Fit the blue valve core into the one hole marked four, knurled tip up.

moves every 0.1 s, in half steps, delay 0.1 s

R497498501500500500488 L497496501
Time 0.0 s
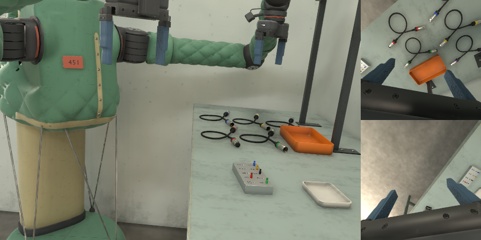C514 R476516414500600500575500567110e365514386 L569518526500600500575500567110e579516640

R511500506500492500500e515496499
R531506515500480500476e529478502 Le503504492
R559512526500472500500e541454504
R581520536500470500489e561436509
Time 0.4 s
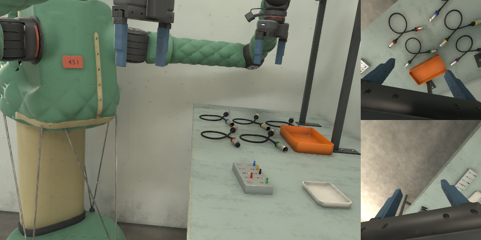C514 R480517416500600500568500573086e368512386 L569518526500600500575500567110e579516640

R592524540501470498500e567422514
R594528540501468498488e570416519
R592534540501468498500e584444522
R590534539501470498488e594488521
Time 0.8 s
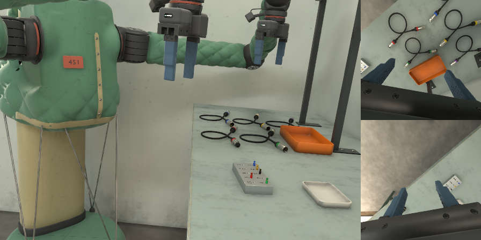C514 R502524425499600500548500588063e383493390 L569518526500600500575500567110e579516640

R592540540501470498500e598514523 L496496499
R591544537501468498489
R588550538499468497500
R586552538499468497488
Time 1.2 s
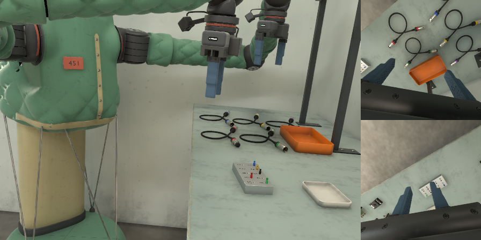C514 R521534433500600500528500596040e402496395 L570518526500600500575500567110e579517639

R581556536501470498500
R575562534501470498488e584534532
R569570531501470498500
R566578530498470499500
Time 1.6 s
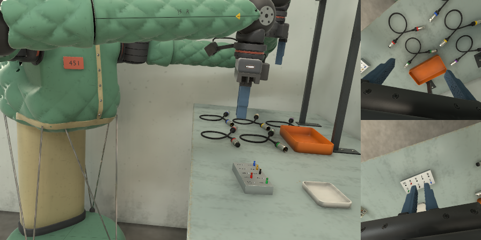C514 R536545439500600500509500600016e414501399 L569518526500600500575500567110e579516639

R553576523498478499500
R542570519501488498500
R528558512501496498500
R516544508e529530515
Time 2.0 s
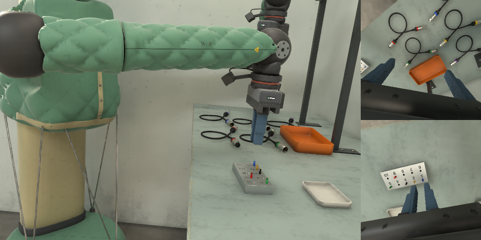C514 R548562444499600501495499600016e427511405 L569518526500600500575500567110e579516639

R507524505e520516509
R501508503e516506510
Re512512507
hold
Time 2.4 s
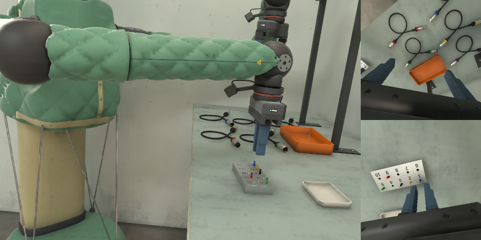C514 R549566444500600500495500600016e428512406 L569518526500600500575500567110e579516639

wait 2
R497498501
hold
R496494501
hold
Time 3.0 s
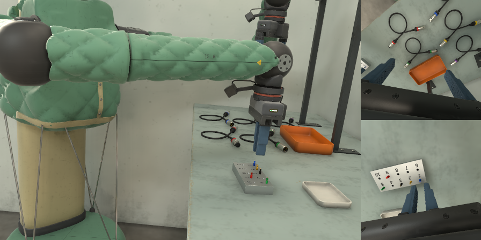C514 R549566444500600500495500600016e428512406 L569518526500600500575500567110e579516639

hold
hold
R496508501
R496520501
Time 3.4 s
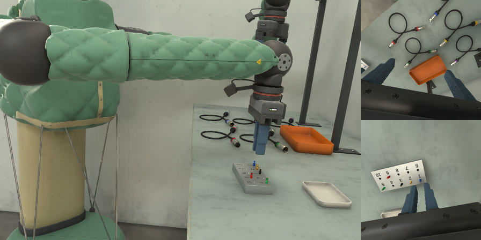C514 R549566444500600500495500600016e428512405 L569518526500600500575500567110e579516639

R496526501
R498524499
R498518499
R498512499
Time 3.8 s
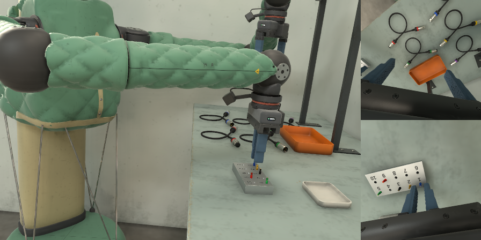C514 R548571444500600500495500600016e428515405 L569518526500600500575500567110e579516639

R497506501
R497504501
R497502501
hold
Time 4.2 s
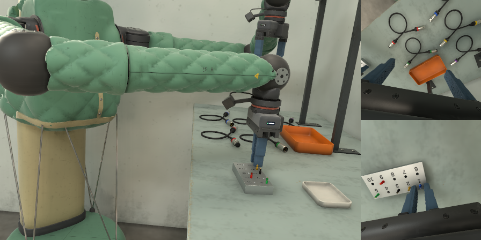C514 R548573444500600500495500600016e428516405 L569518526500600500575500567110e579516639

hold
hold
R497496501500500500484
hold
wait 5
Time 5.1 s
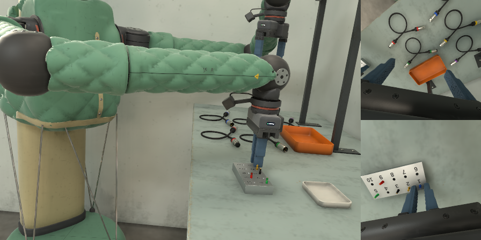C514 R548573444500600500495500600008e428517405 L569518526500600500575500567110e579516639

hold
R496494499
R496486499
R498478499e509490505
R497472501
